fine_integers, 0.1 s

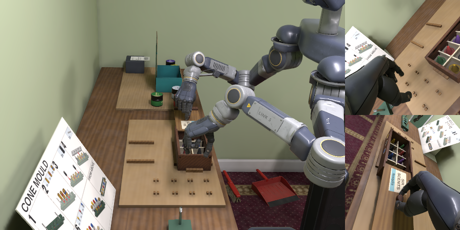R 452 -211 85, 2 0 -100, 34 94 0, 5, tips 15 32 124, 16 59 126, 6 46 63, -10 43 56, -22 42 51. L 459 190 147, 0 0 -100, -96 30 0, 27, tips 15 -18 125, 15 -76 126, 6 -43 74, -10 -40 66, -21 -39 60. Base. Camera 602 1225 755, -5 -91 -42, -100 4 4
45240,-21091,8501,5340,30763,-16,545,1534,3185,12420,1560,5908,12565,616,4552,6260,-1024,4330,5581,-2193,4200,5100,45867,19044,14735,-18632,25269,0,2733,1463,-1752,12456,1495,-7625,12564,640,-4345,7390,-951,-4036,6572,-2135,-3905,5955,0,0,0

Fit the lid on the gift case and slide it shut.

45267,-20099,8547,5335,30758,-43,0,1607,4609,12005,1752,4529,12092,608,4500,6270,-1049,4275,5595,-2153,4199,5104,45880,19066,14741,-18636,25272,-12,2743,1477,-1699,12458,1500,-7692,12564,640,-4375,7329,-954,-4051,6575,-2118,-3903,5960,-5,-6,1
